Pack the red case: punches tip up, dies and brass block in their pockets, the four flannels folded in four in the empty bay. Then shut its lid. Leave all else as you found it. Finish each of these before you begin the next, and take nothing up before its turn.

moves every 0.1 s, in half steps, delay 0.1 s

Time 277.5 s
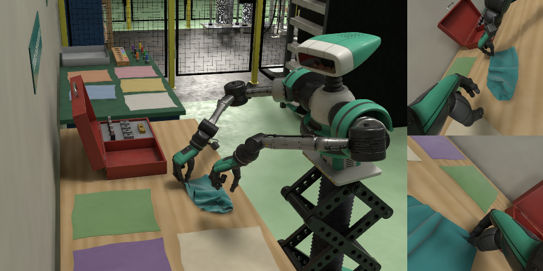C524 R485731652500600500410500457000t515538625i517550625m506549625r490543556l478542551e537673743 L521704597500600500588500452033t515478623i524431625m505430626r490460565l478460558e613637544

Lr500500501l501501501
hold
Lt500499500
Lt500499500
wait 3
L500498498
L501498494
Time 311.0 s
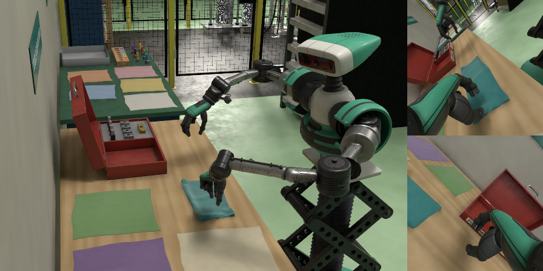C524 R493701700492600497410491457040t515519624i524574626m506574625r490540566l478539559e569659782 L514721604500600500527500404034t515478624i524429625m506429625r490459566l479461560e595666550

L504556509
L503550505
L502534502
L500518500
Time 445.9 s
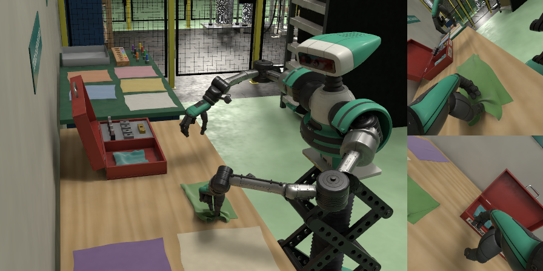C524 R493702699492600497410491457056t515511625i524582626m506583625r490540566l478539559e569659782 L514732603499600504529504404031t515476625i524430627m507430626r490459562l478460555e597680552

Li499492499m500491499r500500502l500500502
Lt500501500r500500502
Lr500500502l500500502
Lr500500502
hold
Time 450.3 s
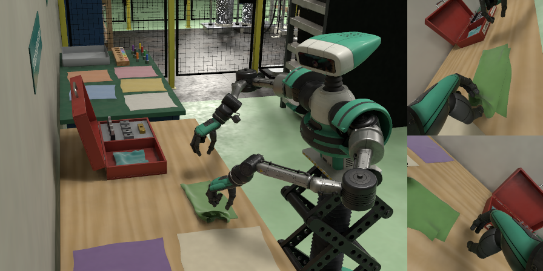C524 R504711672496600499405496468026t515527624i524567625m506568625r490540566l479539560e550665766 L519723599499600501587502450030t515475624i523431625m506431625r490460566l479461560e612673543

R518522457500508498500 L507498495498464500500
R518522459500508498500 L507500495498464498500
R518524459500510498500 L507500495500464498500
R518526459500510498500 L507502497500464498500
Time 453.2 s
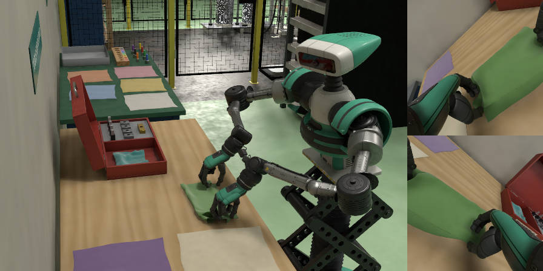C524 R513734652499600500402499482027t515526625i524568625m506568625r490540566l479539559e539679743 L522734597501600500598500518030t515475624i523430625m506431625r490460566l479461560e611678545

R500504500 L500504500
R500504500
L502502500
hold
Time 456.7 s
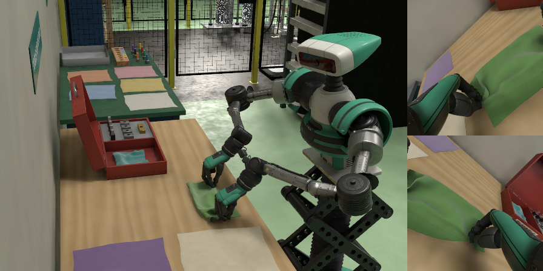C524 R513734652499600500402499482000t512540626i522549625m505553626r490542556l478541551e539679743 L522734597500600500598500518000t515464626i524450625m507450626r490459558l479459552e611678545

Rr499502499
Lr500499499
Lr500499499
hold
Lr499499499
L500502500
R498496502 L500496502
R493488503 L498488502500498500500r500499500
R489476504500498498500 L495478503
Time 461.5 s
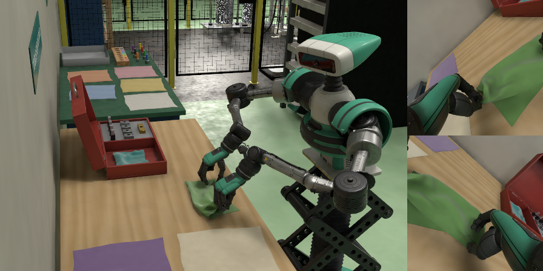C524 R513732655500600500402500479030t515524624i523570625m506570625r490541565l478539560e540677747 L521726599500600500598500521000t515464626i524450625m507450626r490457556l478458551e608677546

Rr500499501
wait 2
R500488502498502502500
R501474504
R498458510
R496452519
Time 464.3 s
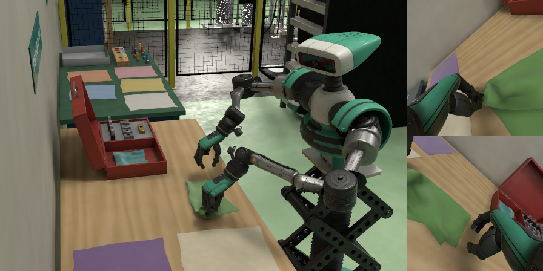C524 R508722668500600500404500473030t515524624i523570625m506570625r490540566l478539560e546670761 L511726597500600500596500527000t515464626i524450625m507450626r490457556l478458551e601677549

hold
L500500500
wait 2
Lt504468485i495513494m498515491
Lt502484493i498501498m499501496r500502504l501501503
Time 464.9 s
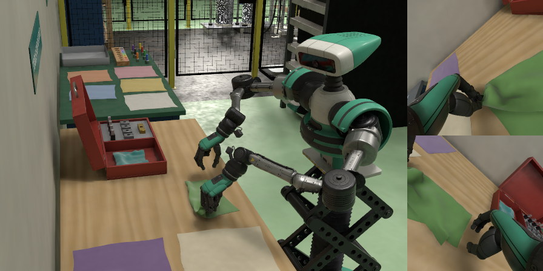C524 R509723668500600500404500473030t515524624i523570625m506570625r490540566l478539560e546671760 L510726597500600500596500527000t515464626i524450625m507450626r490457556l478458551e601678549

Lt501505498i501486501m500485499r500504506l501502507
Lt501512500i504483501m500481500r500502505l500501505
Lt501516500i503480500m500480500r500500503l500501503
Lt500511501i501490499m500490500r500500502l500500502
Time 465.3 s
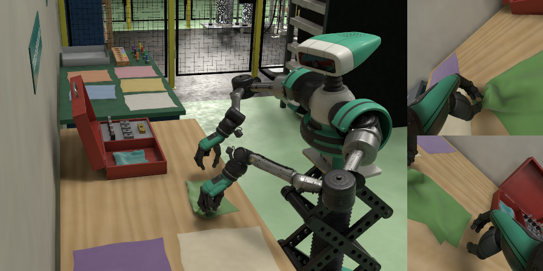C524 R509723668500600500404500473030t515524624i523570625m506570625r490540566l478539560e546671760 L510726597500600500596500527019t515470624i523436627m506436625r490460562l478460557e601678549

Lt500504500i500497499m500497500r500501503
Lr500500502l500500502
Lt500499500r500500502
hold
Lr500500501l501501501
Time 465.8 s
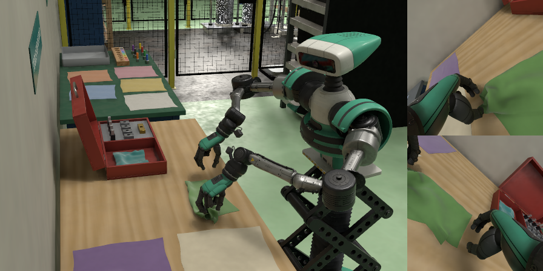C524 R509723668500600500404500473030t515524624i523570625m506570625r490540566l478539560e546671760 L510726597500600500596500527032t515476624i524430625m506430625r490460565l478461559e601678549

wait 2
R502502498 L507490506500496500500
R503506497 L514482511500492500500
R506512493 L523478524502488500500
R506516491 L534484532500484500500
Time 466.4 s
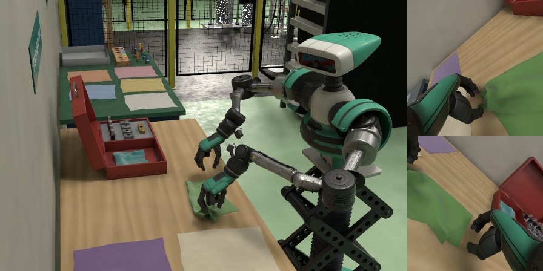C524 R509724667500600500404500473030t515524624i523570625m506570625r490540566l478539560e546671760 L511724598500600500595500530031t515476624i524430625m506430625r490460566l479461560e600677549

R506518491 L543494538500484500500
R506518491 L544506539500486500500
R506518491498500500500 L544512539500488500500
R508518492 L544514539500490498500
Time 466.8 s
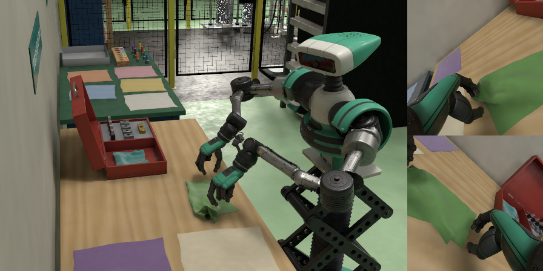C524 R510727666500600500404500473030t515524624i523570625m506570625r490540566l478539560e545673758 L520723606499600500592501540031t515476624i524430625m506430625r490460566l479461560e600679550

R505520495 L543520538500490498500e491512510
R503520497 L540524534500492500500
R502518498 L527530525
R502514498 L517536514500498498500
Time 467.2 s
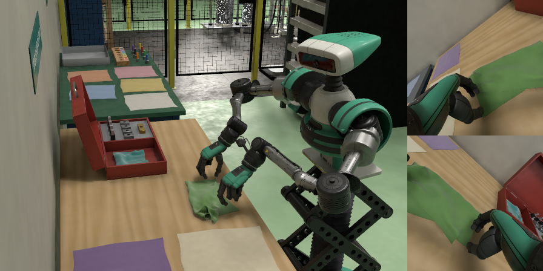C524 R511731665501600500404501474030t515524624i523570625m506570625r490540566l478539560e545675757 L527727612499600500589501545031t515476624i524430625m506430625r490460566l479461560e598682553

R500510500 L507532506
R500508500 L502524502
hold
hold
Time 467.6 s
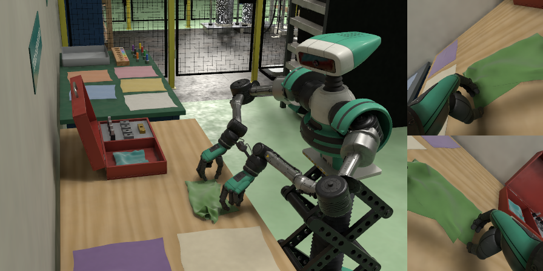C524 R511734664501600500404501474030t515524624i523570625m506570625r490540566l478539560e545676757 L529733614500600501589500546031t515476624i524430625m506430625r490460566l479461560e599685554

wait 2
R500502500 L500502498
L500504498
R500504500 L502504500
R500504500 L502504500
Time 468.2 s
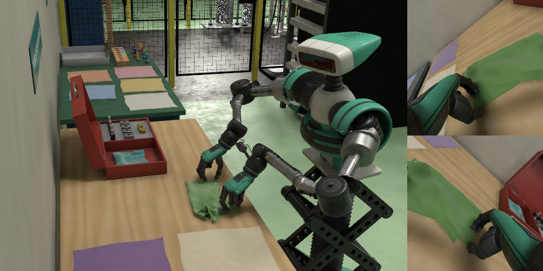C524 R511734664501600500404501474030t515524624i523570625m506570625r490540566l478539560e545676757 L529734614500600501589500546031t515476624i524430625m506430625r490460566l479461560e599685554

R500506500 L500504500
L500504500
hold
hold
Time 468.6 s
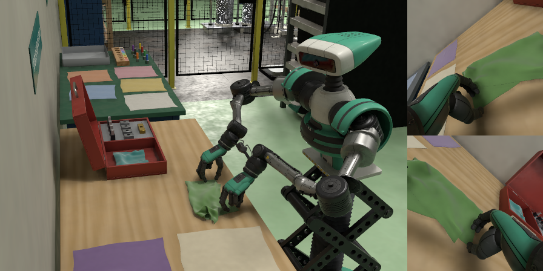C524 R511735664500600500404500474030t515524624i523569625m506569625r490540566l478539560e545676757 L529734614500600501589500546031t515476624i524430625m506430625r490460566l479461560e599685554

R500502500t500505500i500496500m500496500 Lt500495500i500505500m500505500
R500504500
Ri500496500m500496500 Lt500495500i500505500
R502504500t500504500i500496500m500496500 Lt500495500i500505500m500505500
Rt500504500i500496500m500496500 L502504500i500505500
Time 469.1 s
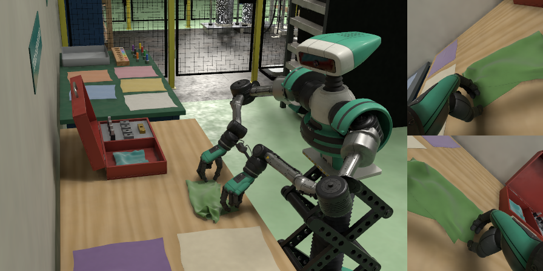C524 R511735664500600499404500474022t515529624i523566625m506565625r490540566l478539560e545676757 L529734614499600501589500546021t515471624i524435625m506435625r490460566l479461560e599685554

Ri500496500m500496500 Lt500496500i500505500m500505500
Rt500504500i500496500m500495500 Lt500495500i500506500m500505500
Rt500504500i500496500m500495500 Lt500495500i500506500m500505500
Rt500504500i500496500m500495500 Lt500494500i500506500m500505500
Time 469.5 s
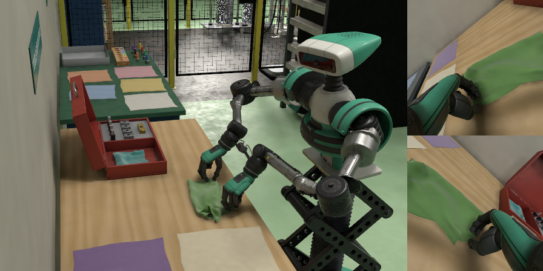C524 R511735664500600499404500474013t515533624i523561625m506560625r490540566l478539560e545676757 L529734614499600501589500546012t515467625i524441626m506440625r490460566l479461560e599685554

Rt500505500i500496500m500495500 Lt500494500i500506500m500505500
Rt500505500i500496500m500495500 Lt499493500i500507500m500505500
Rt500505500i500496500m500495500 Lt499494499i500507499m500505500
Rt500506499i500496500m500495500 Lt500492499i499507498m500506500
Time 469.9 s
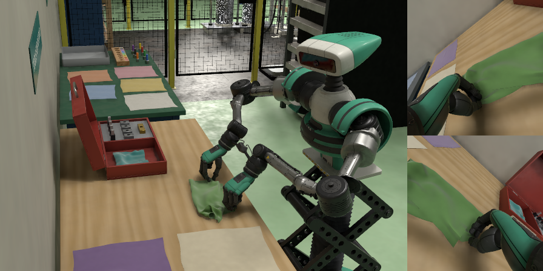C524 R511735664500600499404500473004t515536625i523556625m506554625r490540566l478539560e545676757 L529734614499600501589500546000t515462625i524447626m506445626r490460566l479461560e599685554

Rt500507500i500496501m500494500 L500504500t500493499m500506499
R500504500i500496500m500494499 Lt500491497i498505498m500504498
R500504500t500504499i500494499m500499499 Lt502478492i496511496m499509495r500499498l500500498
Rt501511496i499495498m499495497 Lt503468485i494516493m498514492r500500497
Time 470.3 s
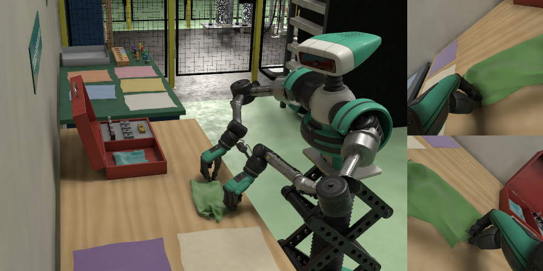C524 R511734664500600499404500474000t515537627i524553626m507551626r490540566l478539560e545676757 L529734614500600501589500546000t515462626i525449626m507447626r490460566l479461560e599685554

R500504502t502523491i497490496m498490495r500500498l501501498 Lt504465483i494518492m498515491l501500497
Rt504534485i496486494m498484492r500500497 Lr500500497l501499497
Rt505537483i496484493m498483491l501500497 Li493512494m497514492r500500497
Rr500500497l501500497 Ll500500497
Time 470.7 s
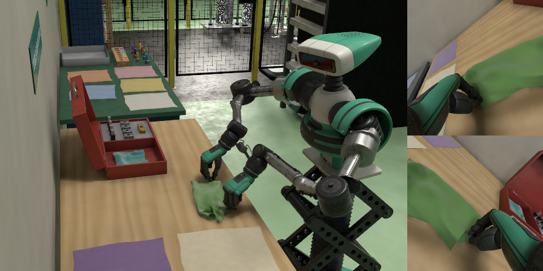C524 R511735664501600499404500473000t514538626i524551626m506551626r490540564l479540558e545676757 L529735614500600501589500546000t514456624i524455624m506450625r490460562l479461556e599685554

Rt505537482r500500497 Lr500500497l500500498
Ri498483492l500500498 Ll500500498
R500504500r500500497l500500498 L500504500r500499497l500499498
Rl500500498 Ll500499498
Rr500501497l500501498 Ll500499498
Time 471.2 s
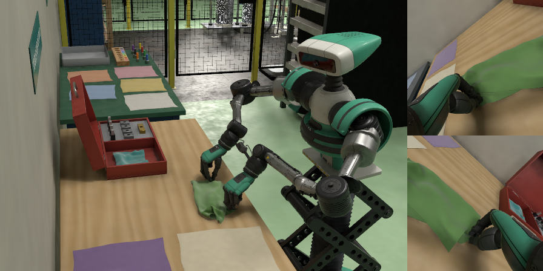C524 R511735664500600500404500474000t514538626i522551626m507550626r490540560l479540555e545676757 L529735614500600501589500546000t514453623i524455624m505451624r490460558l479460553e599685554

Rl500501498 Lr499499499
Rr500501498 Ll500499499
Rr500501498l500501498 Lr500499499
Lr500498499
Rr500501499l500501499
Rr500502499
R500502500
hold
R500504500
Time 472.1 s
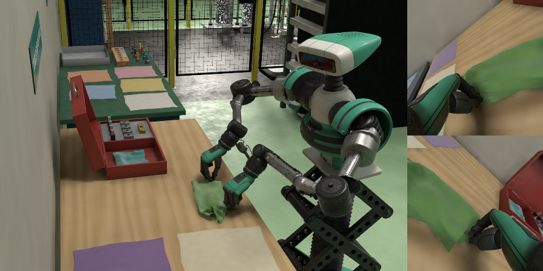C524 R511735664500600500404500474000t514538626i522551626m507550626r490543555l478542551e545676757 L529735614500600501589500546000t514453623i524455624m505451624r490457556l478458551e599686554

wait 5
R502490500 L500490498500504500500
R502472500 L501474496498508500500
R502450500502500502500 L499450494498512500500
R503434503 L500434490500514500500
R507428504 L501428486500514500500
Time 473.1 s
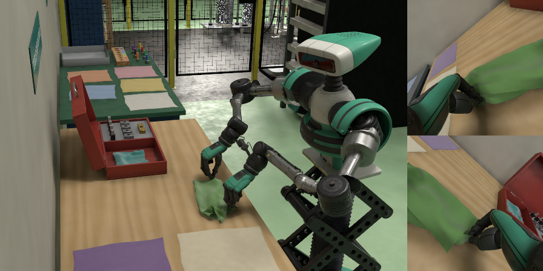C524 R511730665500600500404500474000t515538626i522551626m507550626r490543555l478542551e545674757 L529730614500600500591500542000t514453623i524455624m505451624r490457556l478458551e599683552

R507428506 L501428486500512500500
R505438503 L499436487500512500500
R503448503 L498446489500510500500e505470487
R503462503 L500462492500506500500
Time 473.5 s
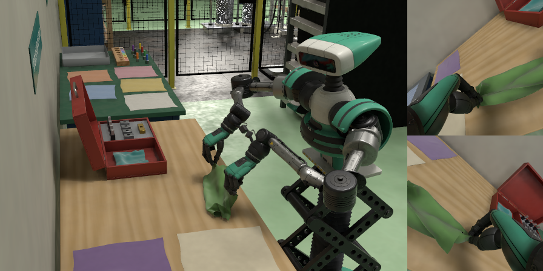C524 R513716665499600500404499474000t515538626i522551626m507550626r490543555l478542551e545669758 L529716611500600500594500533000t515453623i524455624m505451624r490457556l478458551e601677549

R503470503 L501472494500504500500
L501486496
R502494500 L500494498
hold
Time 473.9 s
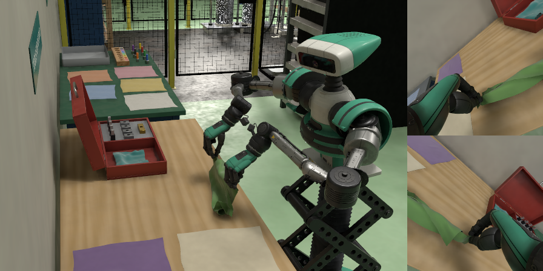C524 R513710666500600500404500473000t515538626i522551626m507550626r490543555l478542551e544667759 L529710610500600500595500530000t515453623i524455624m505451624r490457556l478458551e602674547

hold
hold
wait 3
R500484500 L500484500
R502464500 L502464500500502500500
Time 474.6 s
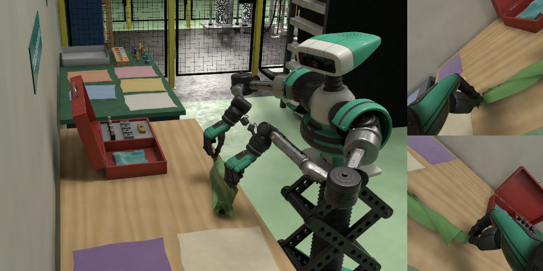C524 R513709666500600500404500474000t515538626i522551626m507550626r490543555l478542551e544667759 L529710610500600500595500530000t515453623i524455624m505451624r490457556l478458551e602674547

R504440501 L502440500
R506426499 L504426499
R504418499 L504418499500502500500
R504416501498500498500 L504418499
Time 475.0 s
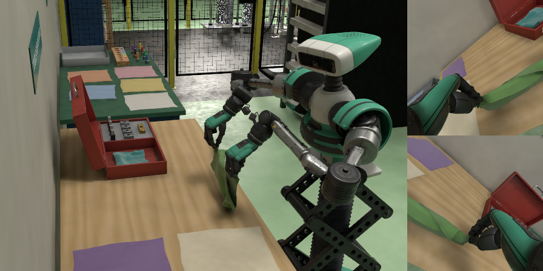C524 R514697666499600500404499473000t515538626i522551626m507550626r490543555l478542551e543664758 L530697610500600500596500529000t515453623i524455624m505451624r490457556l478458551e601671547

R504416501 L502416498e485462503
R504416501 L502416498500502500500
R504416501 L504416499
R506420501 L504420499500502498500
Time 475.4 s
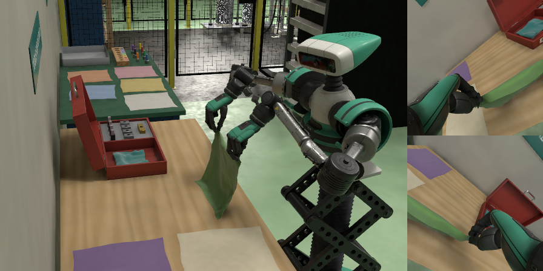C524 R515680666500600500404500474000t515538626i522551626m507550626r490543555l478542551e542657756 L531680609500600500596500528000t515453623i524455624m505451624r490457556l478458551e598663548

R504428501 L502428498e486456507
R504440501 L502440500498502500500e496452501
R502454500 L502454498e500460500
R502466500 L502466500500502500500
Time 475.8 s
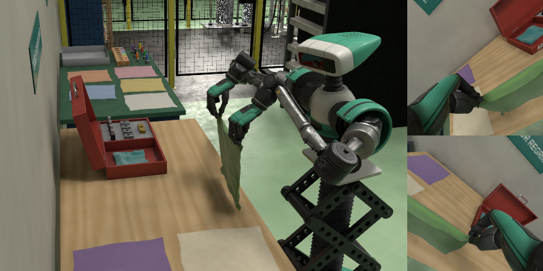C524 R516666666500600500404500473000t515538626i522551626m507550626r490543555l478542551e540652753 L531667609500600500596500527000t515453623i524455624m505451624r490457556l478458551e595655549

R502484500 L502484500
hold
L500498500
hold
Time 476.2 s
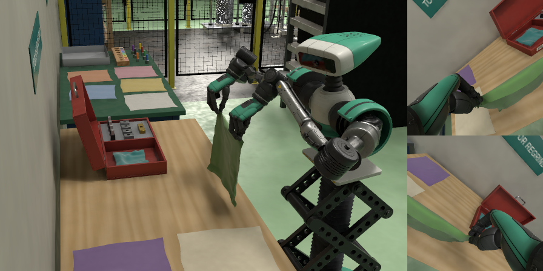C524 R516663666500600500404500473000t515538626i522551626m507550626r490543555l478542551e540650752 L532663609500600500597500526000t515453623i524455624m505451624r490457556l478458551e595652550

hold
hold
hold
hold
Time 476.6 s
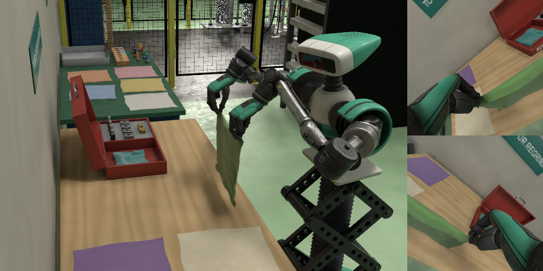C524 R516663666500600500404500473000t515538626i522551626m507550626r490543555l478542551e540650752 L531663609500600500597500526000t515453623i524455624m505451624r490457556l478458551e595652550

hold
hold
hold
hold
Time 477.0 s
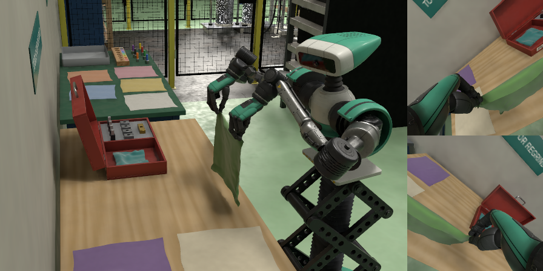C524 R516663666500600500404500473000t515538626i522551626m507550626r490543555l478542551e540650752 L531663609500600500597500526000t515453623i524455624m505451624r490457556l478458551e595652550

hold
hold
hold
hold
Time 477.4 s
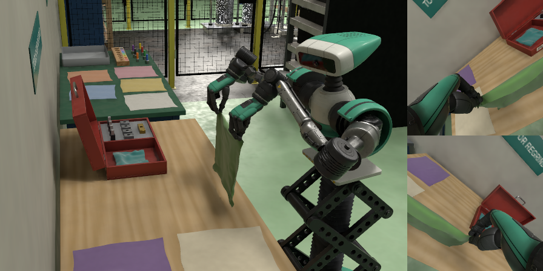C524 R516663666500600500404500473000t515538626i522551626m507550626r490543555l478542551e540650752 L531663609500600500597500526000t515453623i524455624m505451624r490457556l478458551e595652550

hold
hold
R496508499 L496508499
R492518498 L490520498
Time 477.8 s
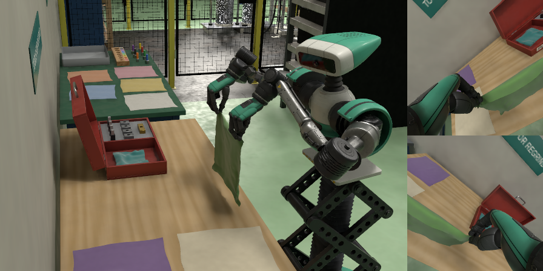C524 R516663666500600500404500473000t515538626i522551626m507550626r490543555l478542551e540650752 L531663609500600500597500526000t515453623i524455624m505451624r490457556l478458551e595652550

R486532497 L485532494500498500500
R481538494500500502500 L481538494
R477542493 L477542493
R475542492 L475542494
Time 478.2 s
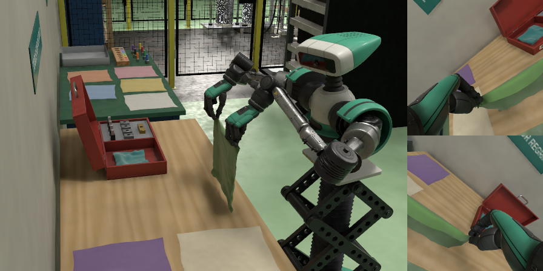C524 R512670665500600500404500473000t515538626i522551626m507550626r490543555l478542551e540652753 L528670608500600500596500527000t515453623i524455624m505451624r490457556l478458551e595655549

R473542494 L473540494
R471540493 L471538493
R471538493 L471538491
R469536491 L469536491
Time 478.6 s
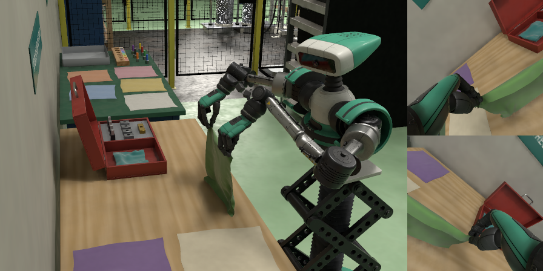C524 R507677664500600500404500474000t515538626i522551626m507550626r490543555l478542551e540656753 L523677607500600500596500527000t515453623i524455624m505451624r490457556l478458551e595659549

R467534490 L467534490
R467534490 L467534492
R465534492 L465534490
R465532492 L465534490
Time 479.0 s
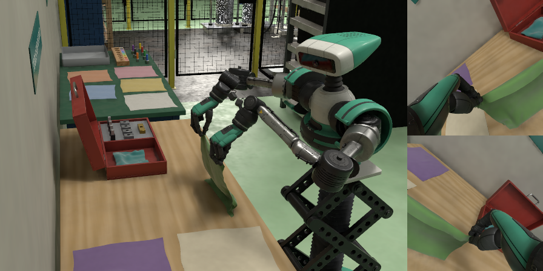C524 R500686662500600500404500473000t515538626i522551626m507550626r490543555l478542551e539659751 L516686605501600500596499527000t515453623i524455624m505451624r490457556l478458551e594662550

R465532490 L465532492
R465532490 L465530490
R463530492 L463530490e492506506
R461530491 L461530489
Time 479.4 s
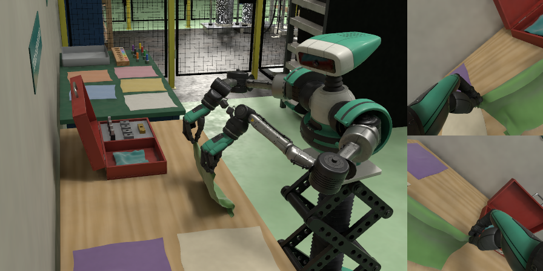C524 R494691660500600500404500473000t515538626i522551626m507550626r490543555l478542551e538662749 L509691603501600500596499527000t515453623i524455624m505451624r490457556l478458551e592665552

R463530490 L461528491
R463530490 L463528490
R461526489 L461528489
R461526489 L461528489
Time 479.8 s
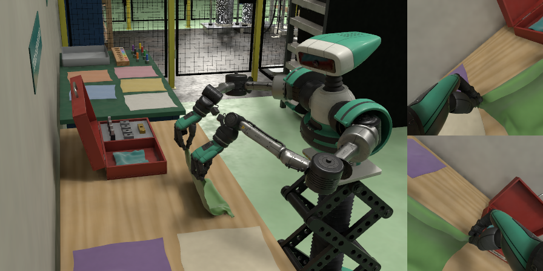C524 R485698658500600500404500474000t515538626i522551626m507550626r490543555l478542551e537664746 L500698601501600500596499527000t515453623i524455624m505451624r490457556l478458551e590667554

R459526491 L459526491
R459526491 L461524489
R465522492 L465522490
R473518492 L471518491
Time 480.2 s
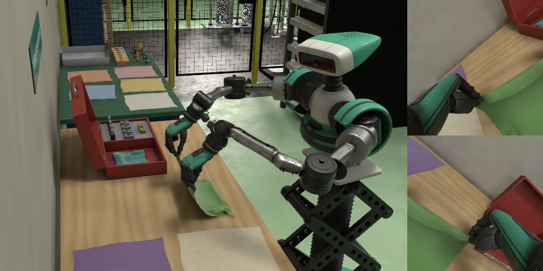C524 R476704656500600500404500473000t515538626i522551626m507550626r490543555l478542551e535666742 L492704598501600500596499527000t515453623i524455624m505451624r490457556l478458551e586669557

R479512493 L479514495
R484510496 L484508496
L492504498500500502500
hold
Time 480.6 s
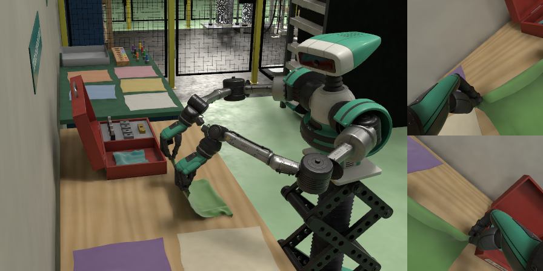C524 R472707654500600500404500473000t515538626i522551626m507550626r490543555l478542551e535667739 L488706597501600500596499527000t515453623i524455624m505451624r490457556l478458551e584670559

R500498500
hold
hold
hold
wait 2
